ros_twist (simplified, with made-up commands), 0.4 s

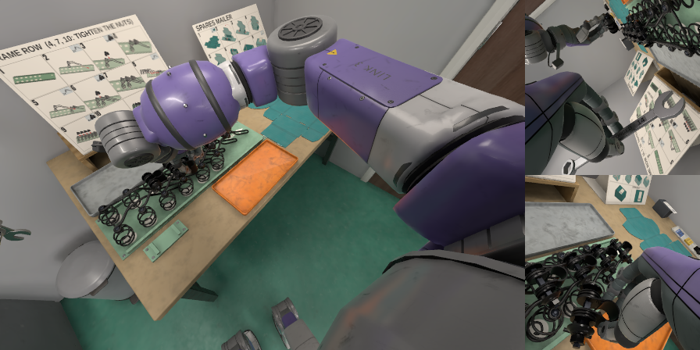R 507 -27 157, 0 -1 -100, 73 -69 1, 21, tips 15 28 124, 24 66 126, 5 62 124, -10 43 56. L 494 344 241, 100 0 0, 0 100 1, 7, tips 14 -37 125, 22 -59 126, 4 -60 126, -10 -41 66. Base. Head -30 55. Camera 134 -36 560, 50 -29 -82, -50 -87 0

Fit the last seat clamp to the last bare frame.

right_twist: {linear: {x: 0.050, y: 0.203, z: 0.000}, angular: {x: 0.00, y: 0.00, z: 1.17}}
right_gripper: {position: 0.006}
right_thumb: {thumb_x: 0.000, thumb_y: 0.000, thumb_z: 0.000}
right_index: {index_x: 0.000, index_y: 0.000, index_z: 0.000}
right_middle: {middle_x: 0.000, middle_y: 0.000, middle_z: 0.000}
right_ring: {ring_x: 0.000, ring_y: 0.000, ring_z: 0.000}
left_twist: {linear: {x: 0.000, y: 0.000, z: 0.000}, angular: {x: 0.00, y: 0.00, z: 0.00}}
left_gripper: {position: 0.000}
left_thumb: {thumb_x: 0.000, thumb_y: 0.000, thumb_z: 0.000}
left_index: {index_x: 0.000, index_y: 0.000, index_z: 0.000}
left_middle: {middle_x: 0.000, middle_y: 0.000, middle_z: 0.000}
left_ring: {ring_x: 0.000, ring_y: 0.000, ring_z: 0.000}
cmd_vel: {linear: {x: 0.000, y: 0.000}, angular: {z: 0.000}}
head: {pan: 0.00, tilt: 0.00}
